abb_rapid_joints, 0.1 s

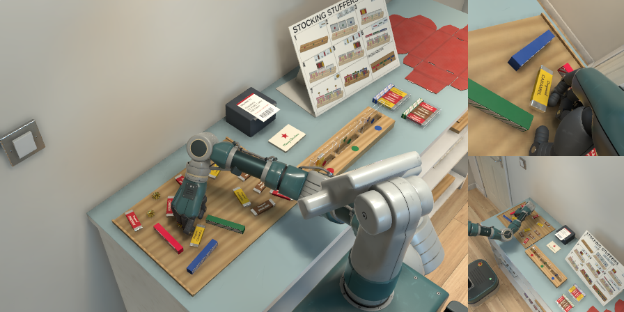R joints 51 23 -40 62 81 -96 -86, 575 -98 3, 0 0 -100, -36 93 0, 16, tips 17 25 106, 17 69 108, 6 43 74, -10 40 66, -22 39 59. Torso joints 720. Base. Camera -89 419 1149, 48 -49 -73, -72 -69 -2
MoveAbsJ [51.4,22.9,-40.0,62.3,81.0,-96.0,-86.2], vmax, fine, tool0;
g_MoveTo 16.5;
Set_thumb [17.5,24.7,106.3];
Set_index [17.0,69.0,107.9];
Set_middle [6.2,43.3,74.2];
Set_ring [-9.5,40.2,65.7];
Set_little [-21.6,38.7,59.4];
Set_torso [720.0];
Set_base [0.0,0.0,0.0];

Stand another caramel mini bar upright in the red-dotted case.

MoveAbsJ [50.1,24.5,-39.4,66.1,81.6,-96.6,-84.4], vmax, fine, tool0;
g_MoveTo 16.3;
Set_index [16.7,69.1,107.9];
Set_middle [6.2,43.4,73.6];
Set_ring [-9.5,40.3,65.6];
Set_little [-21.4,38.7,59.5];
